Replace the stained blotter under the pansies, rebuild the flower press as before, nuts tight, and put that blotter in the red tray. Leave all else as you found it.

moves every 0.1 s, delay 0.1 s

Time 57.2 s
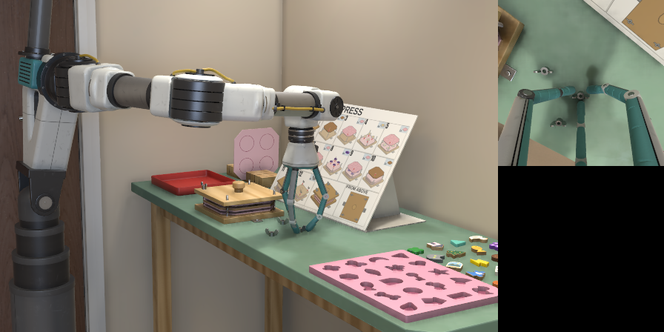C512 R529637708500600500557500418027t500480699i517510699m482510699e472554640

Rt500498501i502501501m499501501
Rt500503499i496498499m503498499
Rt500504499i495497499m504498499
hold
Ri498499500m502499500
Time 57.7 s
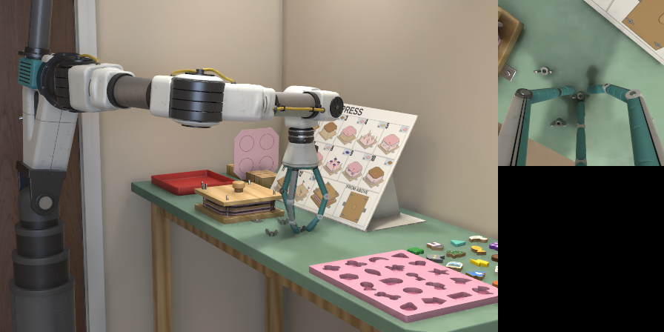C512 R529637708500600500557500418026t500480698i517509698m483510698e472554639

Rt500501500i498499500
Rt500501500m501499500
R499492500i499500500
R499479500t500497501i503502501m497502501
R498464501t500493501i507504501m493504501
R497451501500501500500t500493501i508504501m493504501
R491447507500504500500
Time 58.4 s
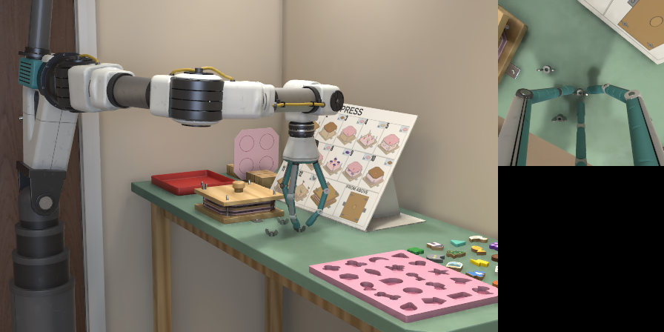C512 R529630708500600500557500418033t500476699i519511699m480511699e472552639

R480451515500508500500
R466464527500513500500i501501500
R453479537500518500500
R445491543500522501500e508494509
R441497546500524501500
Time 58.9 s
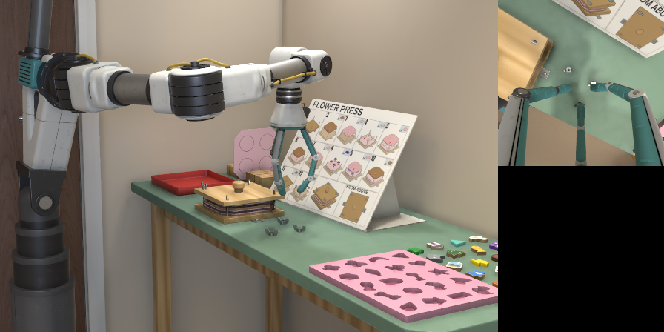C512 R518614717501600500543500410039t500474699i523513699m478513699e473549641

R441498547500525501500
R440499547500525501500
R440499547500525501500
R440499547501524500500e522494532
R440499547501524500500e524492538
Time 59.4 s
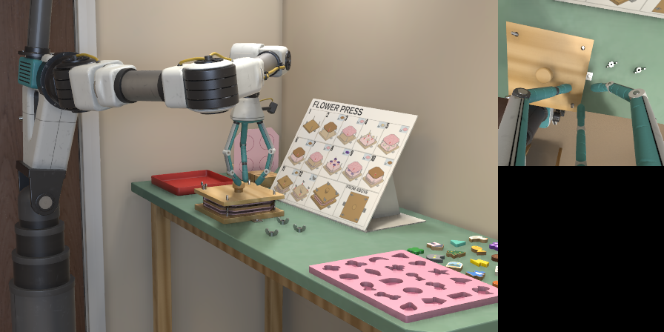C512 R493614737500600500508500400039t500474699i523513699m478513699e482547651

R441499546501524500500e524489541
R448500540500522501500
R459502532500517501500
R472503520500512501500
R485503510
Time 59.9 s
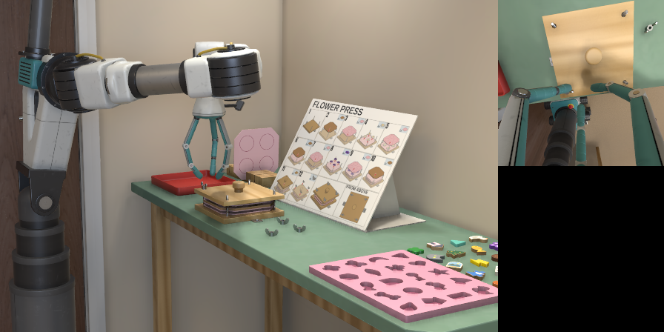C512 R472615754501600500478500402039t500474699i523513699m478513699e491543669

hold
hold
hold
hold
hold
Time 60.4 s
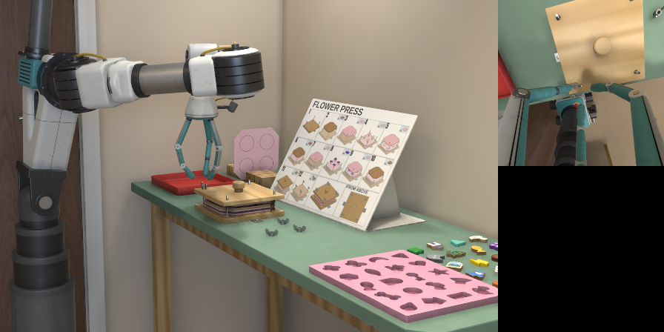C512 R470615756500600500474500403039t500474699i523513699m478513699e492543670

R499507501
R499514501
R499518501500499500500
R499515500
R498509500
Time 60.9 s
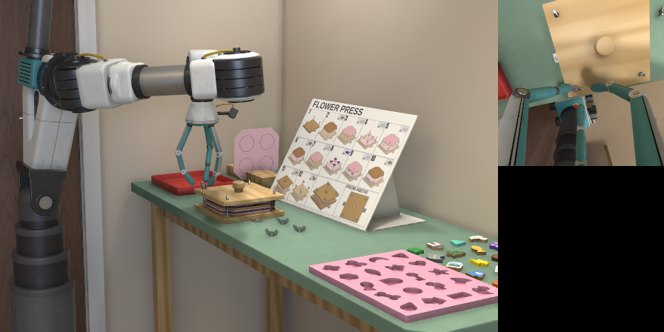C512 R470620756500600500475500403039t500474699i523513699m478513699e492546670

R499504500500497500500
R501500501500481500500
R503499501500462500500
R504499501500448499500e498500496
R505499502500443499500
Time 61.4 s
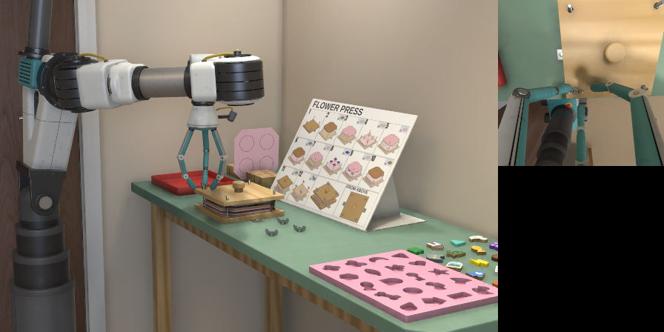C512 R471622756500600500501500400040t500474699i523513699m478513699e492547670

R504499503500441500500
R503499503500441500500
R501499503500440500500
R498499502499440500500e501502500
R496499502499439500500
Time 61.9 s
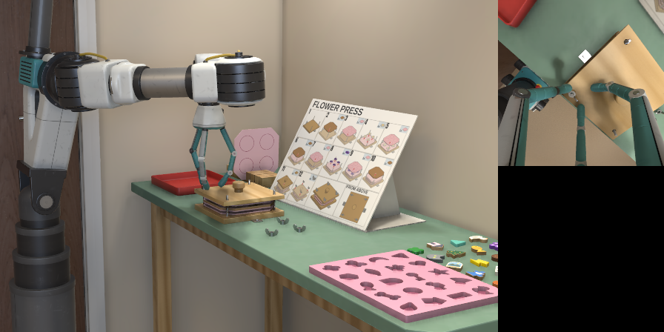C512 R475621759501600501580500440039t500475699i523513699m478513699e492547671

R494499500498442501500
R494499497498458501500
R496499497499477500500t500499500
R499500499t500499500
hold
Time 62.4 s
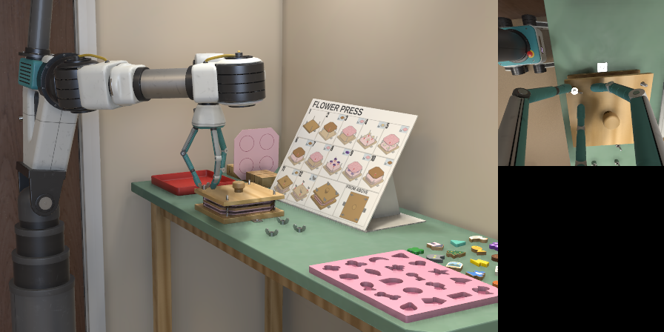C512 R474621759500600500599500489040t500474699i523513699m478513699e493548672

hold
hold
R497499500
R497499498
R499499491500500500500
R505499483e490500477
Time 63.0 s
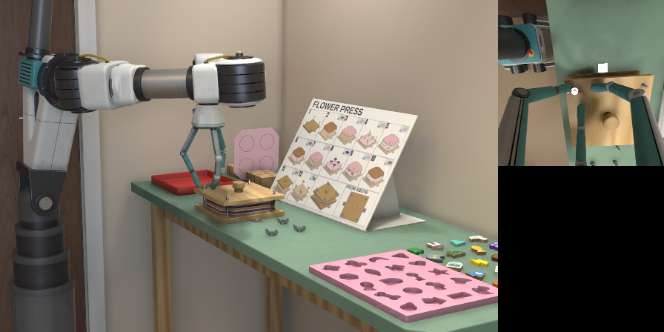C512 R474621758500600500600500490040t500473699i523513699m478513699e493548672

R514499483e489499476
R522499491t500501500
R523499507t500503500
R518500521
R503499527t500506499
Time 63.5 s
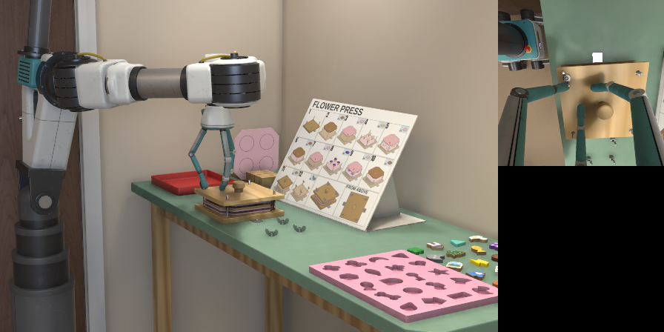C512 R480621755500600500600500490042t500469700i523513699m478513699e491548667

R489499526t500506499
R477498517
R471498503
R476498487t500497501
R485498476t500494501
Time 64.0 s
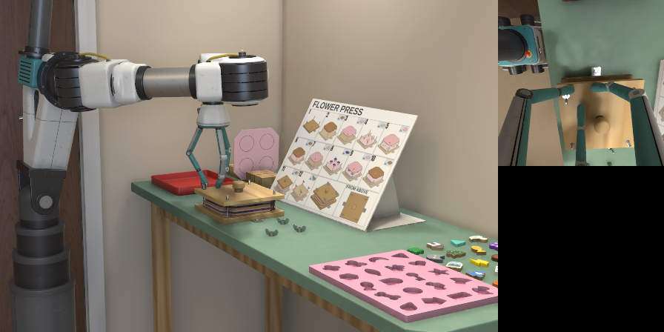C512 R475622761500600500600500491036t500479699i523513699m478513699e494548675

R502499473t500494501
R515499477t500494501
R525499491
R526499506e500497501
R517499521t500504499e507495517
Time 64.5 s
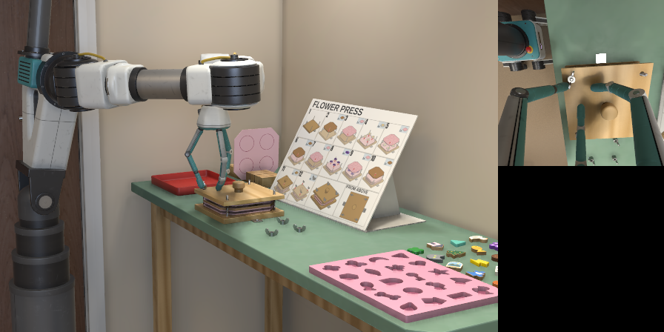C512 R479621754500600501600500490043t500468701i523513699m478513699e490549666

R504499528t500506499e510495526
R488498526t500506499e510500525
R477498518t500506499e507501517
R471499502e501500503
R474498486t500497500
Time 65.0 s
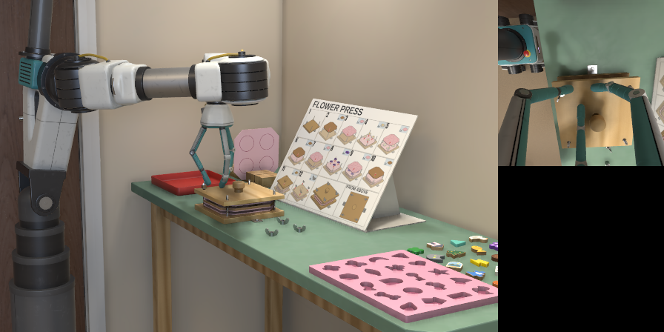C512 R478622762500600500600500490036t500479698i523513699m478513699e494547675

R486498476t500494501
R501499473t500494501
R516500479t500495501
R525499490t500498500
R524499507t500501500
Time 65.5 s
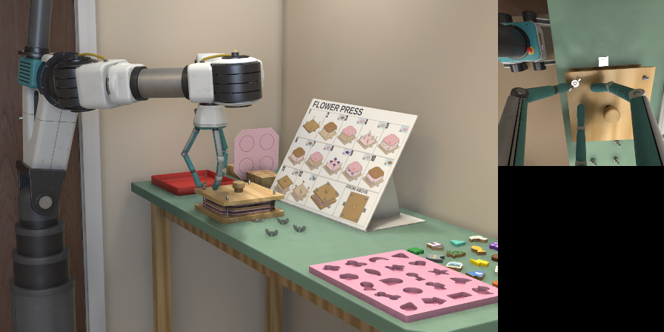C512 R476621754500600501600500490042t500470700i523513699m478513699e491547668

R518499520t500504500
R503499527t500506499
R490499528t500506499
R477499518
R471498503
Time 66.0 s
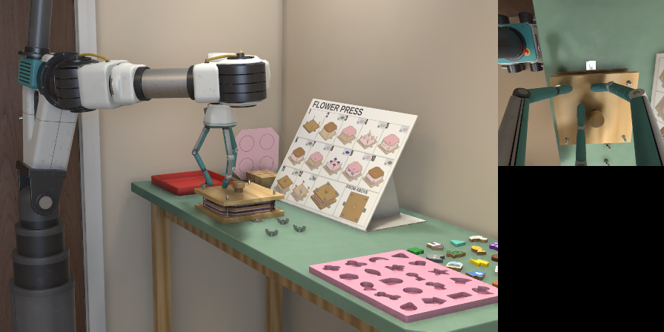C512 R480621761500600500600500491038t500476699i523513699m478513699e493548673

R475498486t500497501
R485498475t500495501e490500472
R502499473t500495501e487500467
R515499478
R524499492t500499501
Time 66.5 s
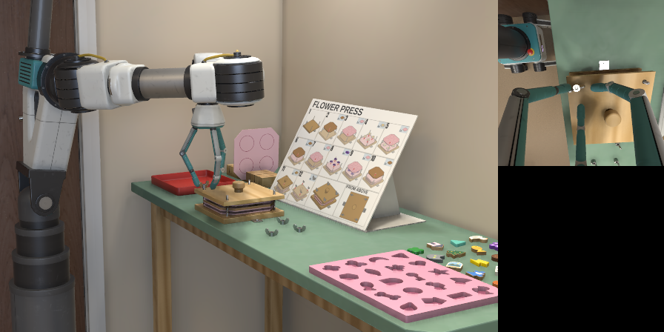C512 R475621755500600501600500490042t500471700i523513699m478513699e491547668

R525499507t500502500
R517499521
R504499528t500506499
R489499526t500506499
R477499518
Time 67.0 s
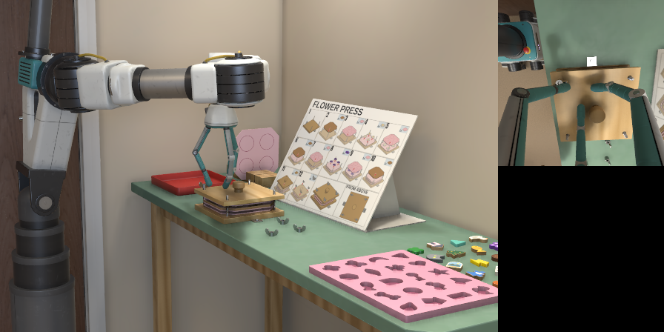C512 R481621761500600500600500491038t500476699i523513699m478513699e493548673

R474499501
R476498488
R480498486t500495501e495499484
R483499491e497499490
R488499498e499499496
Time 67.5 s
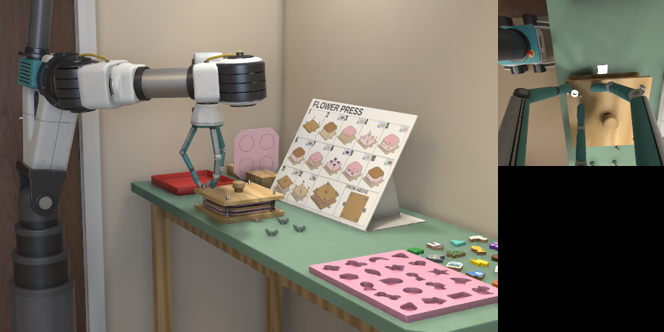C512 R472621759500600501600500490039t500474700i523513699m478513699e493547673

Re499500499
hold
hold
hold
hold
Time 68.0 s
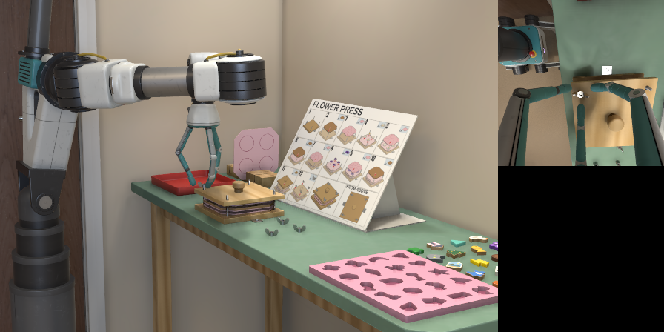C512 R471621759500600500600500490040t500474700i523513699m478513699e493547674

R498501501500508500500
R498502501500515500500t500503500i498499500m502499500
R498502501500515500500t500505500i496498500m504498500
Rt500505500i496498500m504498500
Rt500505500i496498500m504498500
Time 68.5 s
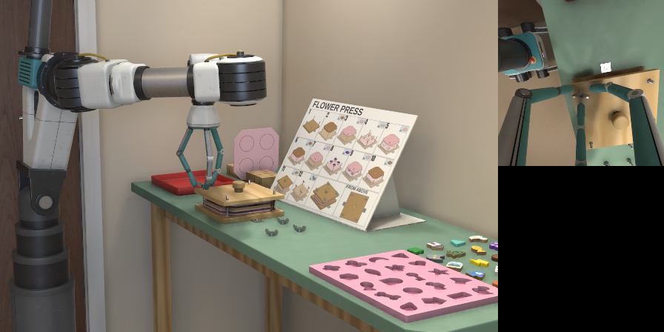C512 R471622759500600500597500477033t500478700i520512699m480511699e493547674

Rt500505500i496498500m504498500
Rt500505500i496498500m504498500
Rt500505500i496498500m504498500
Rt500505500i496498500m504498500
Rt500505500i496497500m504497500
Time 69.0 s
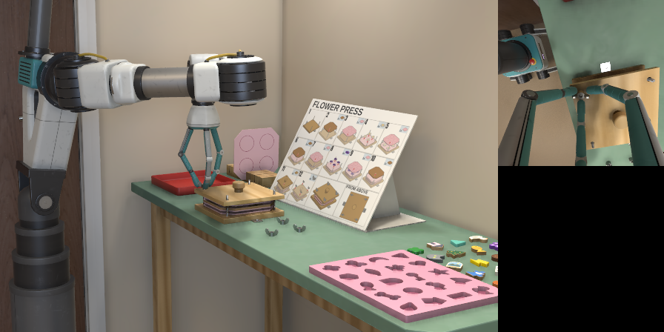C512 R470622759500600500597500476017t500487700i514508699m487508699e493547674

Rt500505500i496497500m504497500
Rt500501500i496498500m504497500
Ri496498500m499500500
Ri495498500
Rm500500499
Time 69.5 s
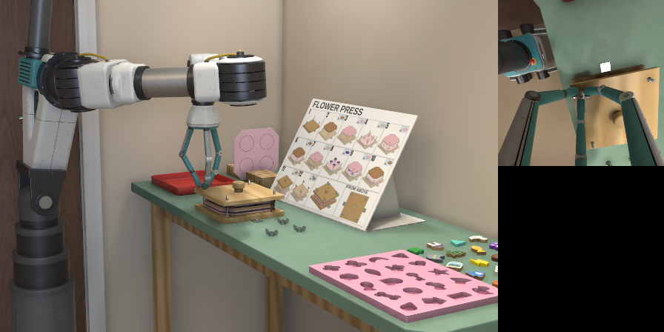C512 R470622759500600500597500476012t500488700i510506700m488507700e493547674

R499499500t500504498i496498498m505498498
Rt500506498i496498497m506497498
hold
Rt500504499i495497498
hold
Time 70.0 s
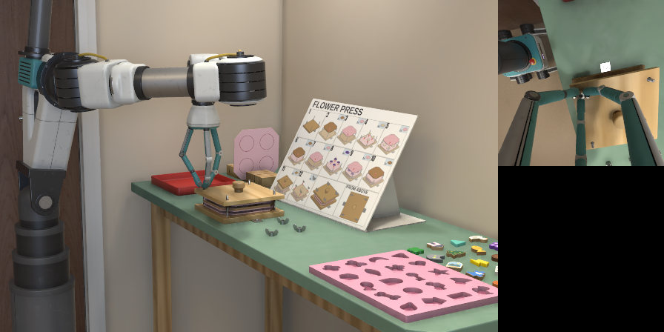C512 R470622759500600500597500476010t500489699i510505699m489506699e493547674

R499497500m504497499
R499494500
R499491500
R499489500
R499489501
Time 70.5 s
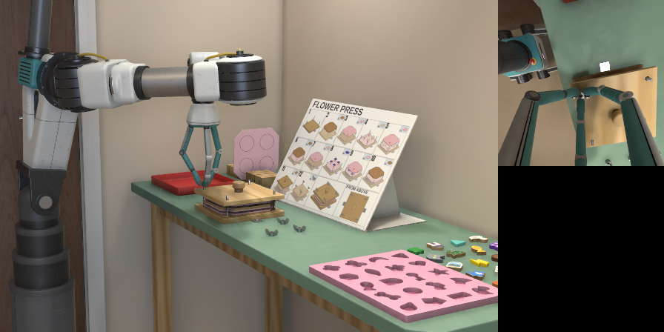C512 R471620759500600500597500476010t500489700i510505699m489506700e493547673

R499490501
R498493501
hold
hold
hold
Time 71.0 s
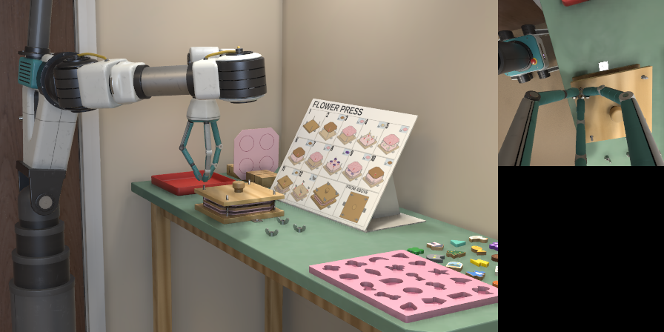C512 R471617759500600500597500476010t500489700i510505699m489506700e493546674

R501492497500501500500
R505487492500502500500
R515487480500506500500
R524492467500509500500
R533497455500513500500e472503444
R538499449500514500500e467505440
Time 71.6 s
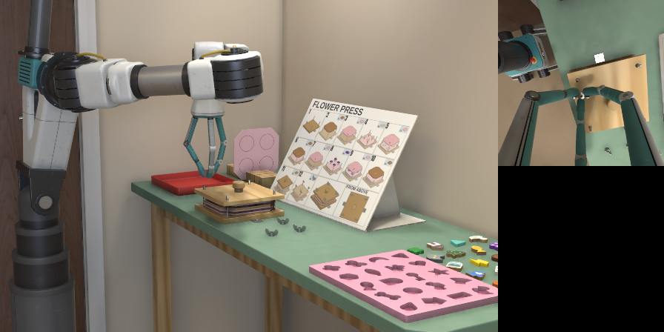C512 R475614754500600500596500471010t500489700i510505699m489506700e490545666

R540499447499515500500
R540499446499515500500
R540499446499516499500
R539500447499515499500
R535507453500513499500
